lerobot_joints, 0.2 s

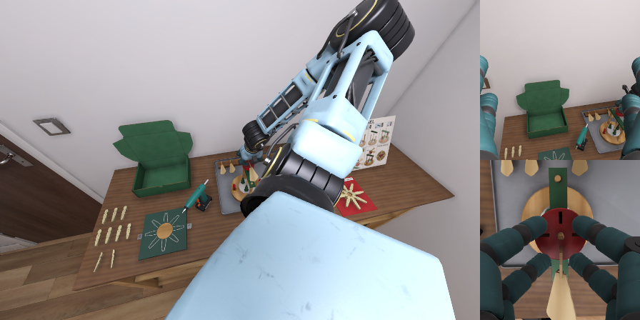R joints 15 125 -64 137 -131 37 14, 266 -496 271, 21 -30 -93, -77 -64 4, 19, tips 19 -18 131, 19 18 131, -19 16 131, -19 -17 131. L joints 73 43 1 124 -79 79 -72, 349 134 830, 47 -88 -7, -88 -47 -1, 112, tips 19 66 131, 19 -66 131, -19 -66 131, -19 66 131. Torso joints 901. Base. Head -63 49. Camera 88 -70 798, 30 -58 -76, -89 -46 0
{"right_j1.pos": 14.9, "right_j2.pos": 125.3, "right_j3.pos": -63.7, "right_j4.pos": 136.7, "right_j5.pos": -131.5, "right_j6.pos": 37.4, "right_j7.pos": 14.0, "right_grip.pos": 17, "right_thumb_x.pos": 18.7, "right_thumb_y.pos": -17.8, "right_thumb_z.pos": 131.0, "right_index_x.pos": 18.6, "right_index_y.pos": 17.5, "right_index_z.pos": 131.3, "right_middle_x.pos": -18.6, "right_middle_y.pos": 16.3, "right_middle_z.pos": 130.9, "right_ring_x.pos": -18.6, "right_ring_y.pos": -16.6, "right_ring_z.pos": 131.0, "left_j1.pos": 72.6, "left_j2.pos": 43.3, "left_j3.pos": 1.5, "left_j4.pos": 124.0, "left_j5.pos": -79.2, "left_j6.pos": 79.3, "left_j7.pos": -72.0, "left_grip.pos": 100, "left_thumb_x.pos": 18.6, "left_thumb_y.pos": 66.1, "left_thumb_z.pos": 131.0, "left_index_x.pos": 18.6, "left_index_y.pos": -66.1, "left_index_z.pos": 131.0, "left_middle_x.pos": -18.6, "left_middle_y.pos": -66.1, "left_middle_z.pos": 131.0, "left_ring_x.pos": -18.6, "left_ring_y.pos": 66.1, "left_ring_z.pos": 131.0, "t1.pos": 901.1, "forward.pos": 0.0, "left.pos": 0.0, "turn_left.pos": 0.0, "pan.pos": -62.5, "tilt.pos": 49.1}

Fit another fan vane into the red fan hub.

{"right_j1.pos": 12.9, "right_j2.pos": 132.2, "right_j3.pos": -59.6, "right_j4.pos": 133.8, "right_j5.pos": -117.6, "right_j6.pos": 31.5, "right_j7.pos": 3.1, "right_grip.pos": 16, "right_thumb_x.pos": 18.7, "right_thumb_y.pos": -16.8, "right_thumb_z.pos": 131.0, "right_index_x.pos": 18.6, "right_index_y.pos": 17.1, "right_index_z.pos": 131.4, "right_middle_x.pos": -18.6, "right_middle_y.pos": 15.7, "right_middle_z.pos": 130.9, "right_ring_x.pos": -18.6, "right_ring_y.pos": -16.7, "right_ring_z.pos": 130.9, "left_j1.pos": 72.6, "left_j2.pos": 43.3, "left_j3.pos": 1.5, "left_j4.pos": 124.0, "left_j5.pos": -79.2, "left_j6.pos": 79.3, "left_j7.pos": -72.0, "left_grip.pos": 100, "left_thumb_x.pos": 18.6, "left_thumb_y.pos": 66.1, "left_thumb_z.pos": 131.0, "left_index_x.pos": 18.6, "left_index_y.pos": -66.2, "left_index_z.pos": 131.0, "left_middle_x.pos": -18.6, "left_middle_y.pos": -66.2, "left_middle_z.pos": 131.0, "left_ring_x.pos": -18.6, "left_ring_y.pos": 66.2, "left_ring_z.pos": 131.0, "t1.pos": 901.1, "forward.pos": 0.0, "left.pos": 0.0, "turn_left.pos": 0.0, "pan.pos": -62.5, "tilt.pos": 49.1}
